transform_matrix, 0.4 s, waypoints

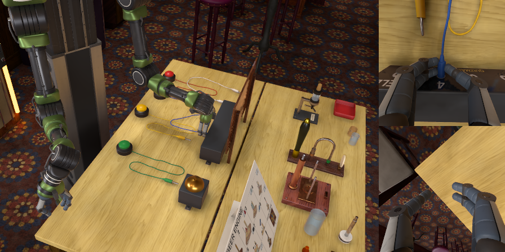R 501 -400 122, 1 0 -100, 0 100 0, 40, tips 0 -29 145, 12 28 147, -12 28 147. L 435 374 47, -1 0 -100, -48 88 0, 9, tips 0 12 142, 12 -14 145, -12 -13 145. Base. Camera 1408 -619 1277, -56 51 -65, 63 77 7
right matrix: -1.000 0.002 0.005 0.501 0.002 1.000 0.001 -0.400 -0.005 0.001 -1.000 0.122; gripper: 0.040; thumb: 0.000 -0.029 0.145; index: 0.012 0.028 0.147; middle: -0.012 0.028 0.147
left matrix: -0.879 -0.476 -0.012 0.435 -0.476 0.879 -0.004 0.374 0.013 0.003 -1.000 0.047; gripper: 0.009; thumb: 0.000 0.012 0.142; index: 0.012 -0.014 0.145; middle: -0.012 -0.013 0.145
base: 0.000 0.000 0.000

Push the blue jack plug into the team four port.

right matrix: -1.000 0.002 0.004 0.502 0.002 1.000 0.000 -0.400 -0.004 0.000 -1.000 0.122; index: 0.012 0.028 0.146; middle: -0.012 0.028 0.146
left matrix: -0.879 -0.476 -0.004 0.438 -0.476 0.879 0.001 0.375 0.003 0.003 -1.000 0.048; gripper: 0.000; thumb: 0.000 -0.014 0.127; index: 0.012 0.009 0.134; middle: -0.012 0.010 0.134
